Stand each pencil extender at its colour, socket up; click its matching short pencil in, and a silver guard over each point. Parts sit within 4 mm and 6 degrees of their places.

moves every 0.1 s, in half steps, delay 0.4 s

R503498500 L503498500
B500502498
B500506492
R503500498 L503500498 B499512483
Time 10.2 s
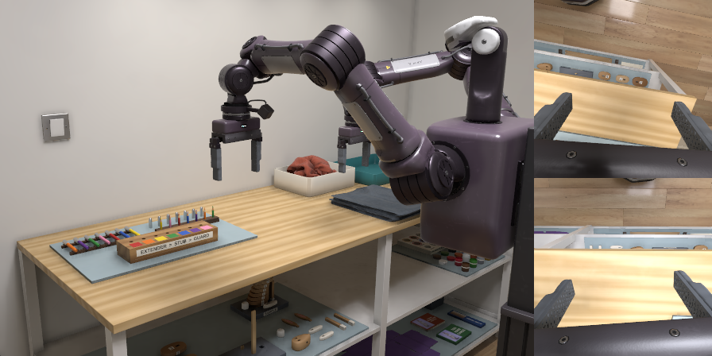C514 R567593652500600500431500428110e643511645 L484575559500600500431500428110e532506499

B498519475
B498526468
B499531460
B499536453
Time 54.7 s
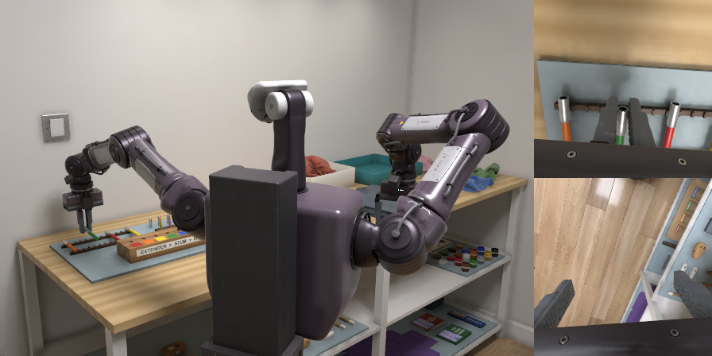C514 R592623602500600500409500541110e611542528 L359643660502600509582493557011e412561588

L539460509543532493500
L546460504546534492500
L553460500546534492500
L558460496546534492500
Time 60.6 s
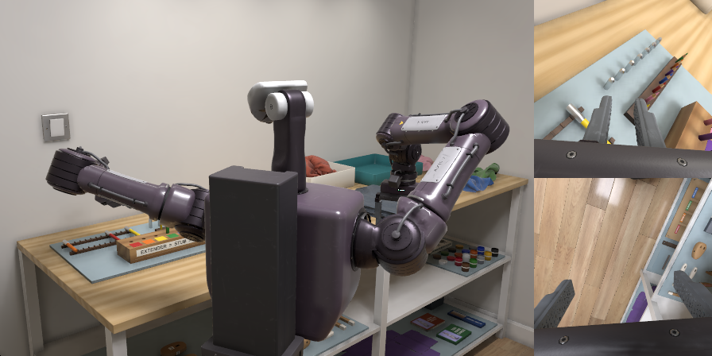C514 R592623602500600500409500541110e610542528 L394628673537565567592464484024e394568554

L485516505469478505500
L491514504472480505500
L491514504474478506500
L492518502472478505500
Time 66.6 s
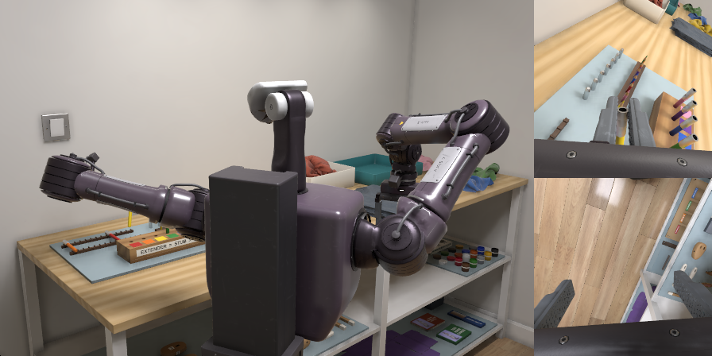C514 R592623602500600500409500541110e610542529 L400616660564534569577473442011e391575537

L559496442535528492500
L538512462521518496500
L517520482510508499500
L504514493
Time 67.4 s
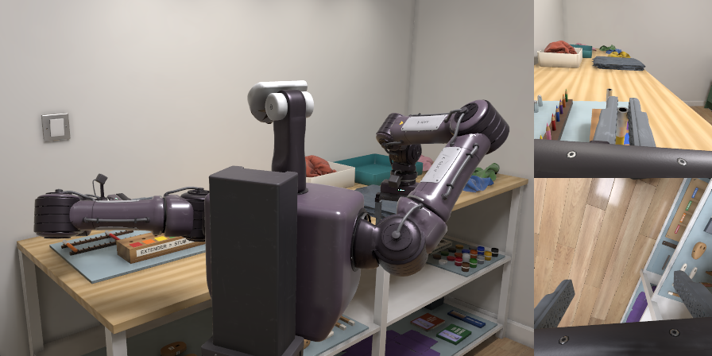C514 R592623602500600500409500541110e610542529 L419615640586500551551500414011e390590529

hold
L500498500
L500498500
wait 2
L501504498
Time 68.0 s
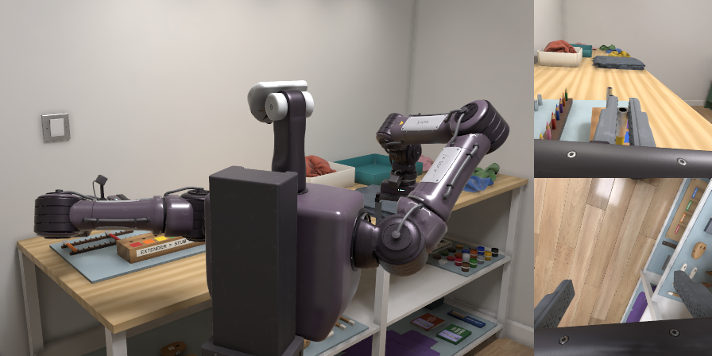C514 R592623602500600500409500541110e610542529 L419615640586500551551500414011e390590529

L501510498
L502514497
L502520497
L501526498
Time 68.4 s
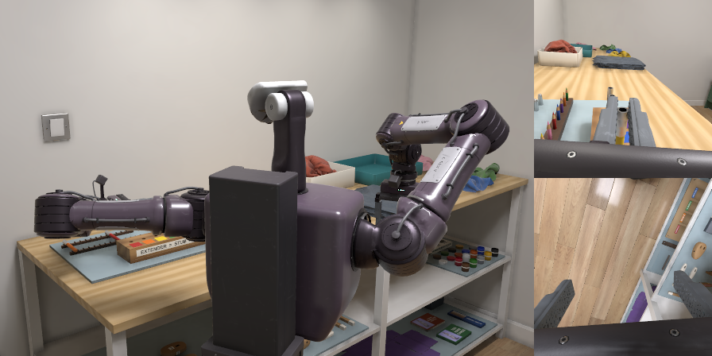C514 R592623602500600500409500541110e610542529 L419616641586500551551500414011e390590529

L501532498499500502500
L501528498
L502518497500500500513
L502508497
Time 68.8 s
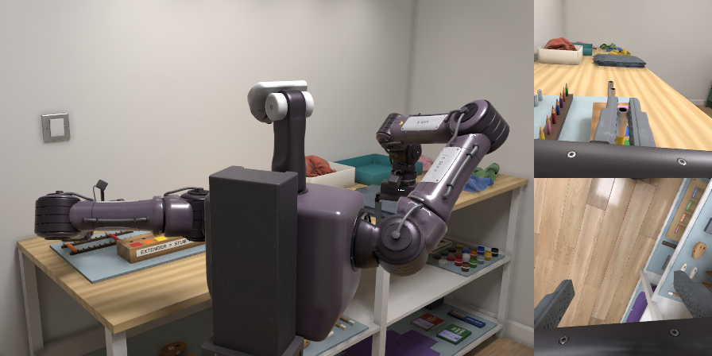C514 R592623602500600500409500541110e610542529 L419621641586500551551500414011e390592531

hold
hold
hold
hold
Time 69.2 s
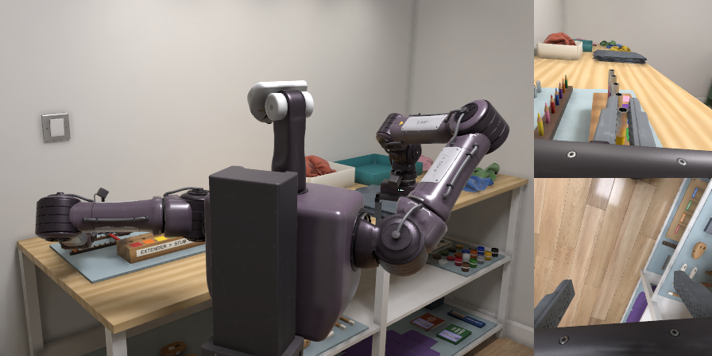C514 R592623602500600500409500541110e610542529 L419625641586500551551500414011e390593532

hold
hold
hold
hold
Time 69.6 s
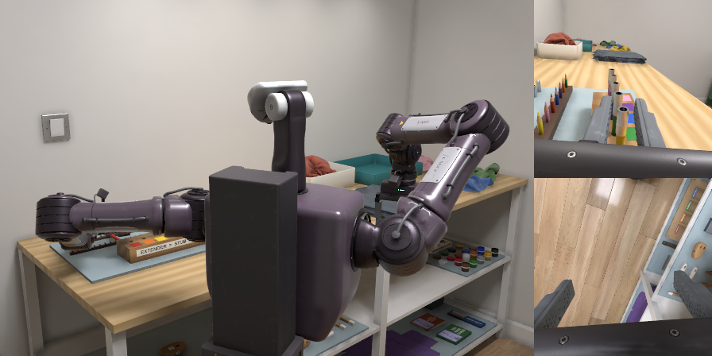C514 R592623602500600500409500541110e610542529 L419626641586500551551499414024e390593532

L499480497
L492466502496498500500
L458474513482486503500
L421488524466474506500
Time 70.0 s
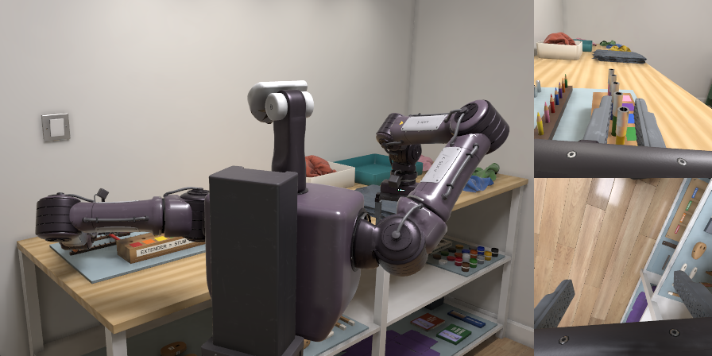C514 R592623602500600500409500541110e610542529 L419626641586500551551500414024e390593532

L405500528459468507500
L404506530458466508500
L409510526458466508500
L414512522458468508500e508452523
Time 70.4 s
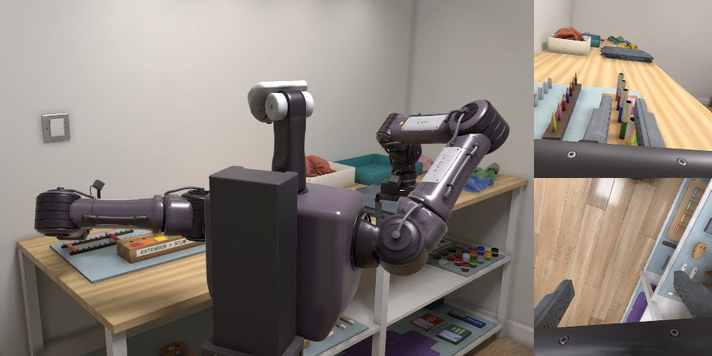C514 R592623602500600500409500541110e610542529 L410621644580510559559489420024e390587530

L418512517458468508500e508456526
L422514515456466509500
L426518513456466509500
L429518507458466508500
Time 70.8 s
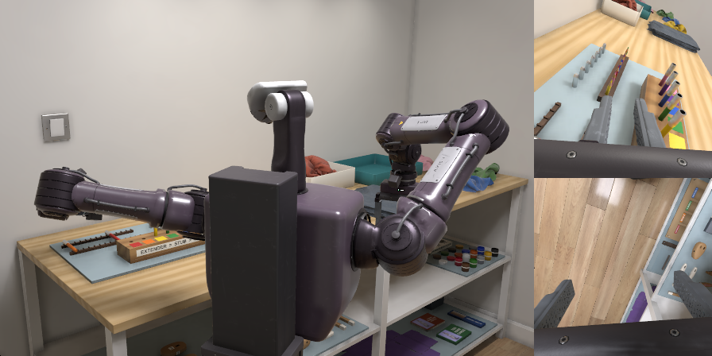C514 R592623602500600500409500541110e610542529 L389623650563535569578471444024e392576534

L434520503458466508500
L437520501458468508500
L441522498457468510500
L446524494457466510500
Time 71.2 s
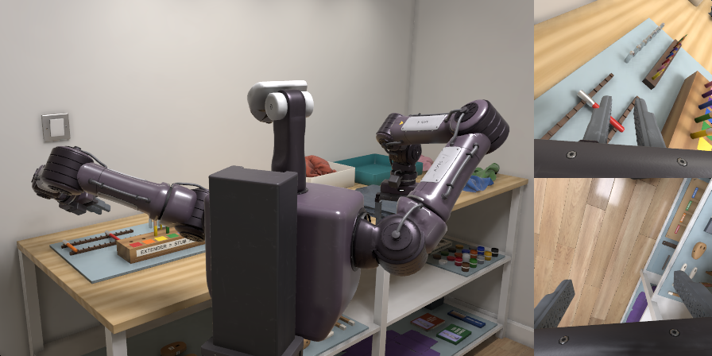C514 R592623602500600500409500541110e610542529 L372627654542562567590463478024e394566543

L452524491458466508500
L456524488458468508500
L461526484458468508500
L464526482458468508500
